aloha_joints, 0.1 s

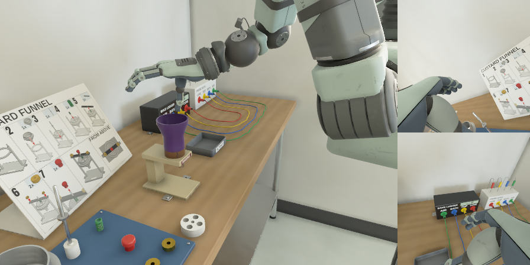R joints 160 22 14 115 14 -3 39, 551 -177 1087, 22 59 -78, 82 -54 -17, 72, tips 13 -3 105, 20 81 106, 5 82 105, -9 34 56. L joints 162 8 38 144 81 8 70, 437 278 1116, 47 28 -84, -52 -69 -51, 81, tips 13 13 101, 18 -94 100, 3 -97 100, -11 -102 95. Torso joints 715. Base. Camera 22 684 1289, 55 -73 -40, -81 -59 -3
[2.834, 0.143, 0.661, 2.519, 1.413, 0.141, 1.226, 1.00, 0.013, 0.013, 0.101, 0.018, -0.094, 0.100, 0.003, -0.097, 0.100, -0.011, -0.102, 0.095, 2.789, 0.384, 0.240, 2.011, 0.245, -0.061, 0.673, 0.89, 0.013, -0.003, 0.105, 0.020, 0.081, 0.106, 0.005, 0.082, 0.105, -0.009, 0.034, 0.056, 0.715, 0.000, 0.000, 0.000]

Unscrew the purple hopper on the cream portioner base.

[2.898, 0.286, 0.656, 2.503, 1.264, 0.260, 0.745, 1.00, 0.013, 0.023, 0.097, 0.018, -0.101, 0.097, 0.003, -0.101, 0.099, -0.011, -0.102, 0.095, 2.812, 0.299, 0.233, 2.068, 0.340, 0.024, 0.755, 0.89, 0.013, -0.003, 0.105, 0.020, 0.081, 0.106, 0.005, 0.082, 0.105, -0.009, 0.034, 0.056, 0.715, 0.000, 0.000, 0.000]
